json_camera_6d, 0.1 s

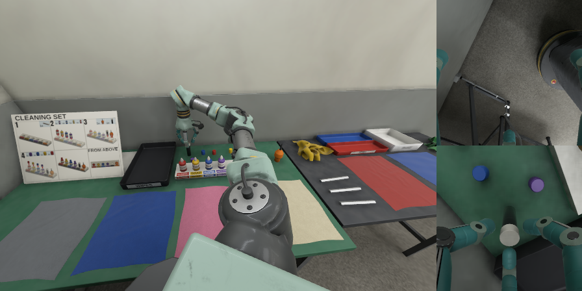R -160 -16 763, 0 81 59, -82 34 -47, 38, tips 0 -27 146, 23 13 146, -24 14 146. L -586 353 -14, 0 81 58, 36 -54 76, 142, tips 0 82 147, 71 -41 147, -71 -41 147. Base. Head -69 35. Camera 519, 0 -81 -58
{"right": {"position": [-0.160, -0.016, 0.763], "rotation": [0.578, 0.480, -0.660, -0.816, 0.335, -0.470], "gripper": 0.038, "thumb": [0.000, -0.027, 0.146], "index": [0.023, 0.013, 0.146], "middle": [-0.024, 0.014, 0.146]}, "left": {"position": [-0.586, 0.353, -0.014], "rotation": [-0.933, -0.211, 0.291, 0.360, -0.542, 0.759], "gripper": 0.142, "thumb": [0.000, 0.082, 0.147], "index": [0.071, -0.041, 0.147], "middle": [-0.071, -0.041, 0.147]}, "base": [0.000, 0.000, 0.000], "head": [-1.202, 0.620]}

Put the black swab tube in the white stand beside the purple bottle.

{"right": {"position": [-0.160, -0.001, 0.774], "rotation": [0.577, 0.480, -0.661, -0.817, 0.335, -0.470], "gripper": 0.031, "thumb": [0.000, -0.025, 0.145], "index": [0.019, 0.011, 0.145], "middle": [-0.019, 0.012, 0.145]}, "left": {"position": [-0.585, 0.353, -0.014], "rotation": [-0.933, -0.211, 0.291, 0.360, -0.543, 0.759], "gripper": 0.142, "thumb": [0.000, 0.082, 0.147], "index": [0.071, -0.041, 0.147], "middle": [-0.071, -0.041, 0.147]}, "base": [0.000, 0.000, 0.000], "head": [-1.201, 0.620]}
